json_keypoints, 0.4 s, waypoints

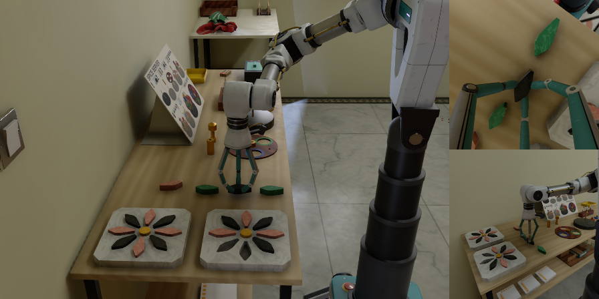R 459 -12 31, 0 0 -100, -7 100 0, 27, tips 0 -21 199, 15 11 198, -17 11 199. Camera 343 1148 784, 12 -87 -47, -99 -12 -2
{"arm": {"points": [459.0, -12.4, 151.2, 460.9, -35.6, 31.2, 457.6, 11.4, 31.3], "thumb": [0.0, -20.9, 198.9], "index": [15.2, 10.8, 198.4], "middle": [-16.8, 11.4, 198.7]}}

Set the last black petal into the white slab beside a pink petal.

{"arm": {"points": [458.4, 65.5, 187.3, 464.4, 50.1, 67.4, 455.6, 81.1, 67.3], "thumb": [0.0, -4.7, 193.9], "index": [1.2, -3.4, 192.4], "middle": [-1.8, -2.8, 191.7]}}
